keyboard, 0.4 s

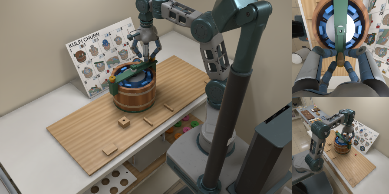R 4 795 1168, 0 100 0, 5 0 100, 38, tips 0 -28 157, 28 0 158, 0 29 158, -28 0 157. Base. Camera 1039, 0 68 74, 100 0 0

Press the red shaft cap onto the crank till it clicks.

> d8 r38 w22 e4 x1 index 0 0 1 middle 0 0 1
